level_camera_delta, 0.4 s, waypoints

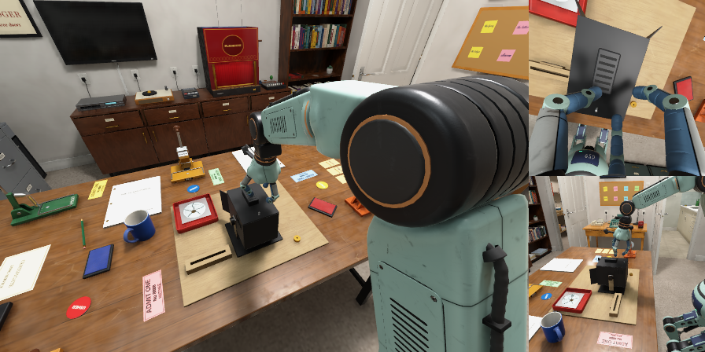R -8 444 500, -7 98 20, 98 3 18, 50, tips 0 -33 146, 29 17 146, -28 16 146. Base. Camera 1431, 0 60 80, 100 0 0

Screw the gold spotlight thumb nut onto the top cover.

R552485491550422479489t500505500i495497499m506497499 B500500500
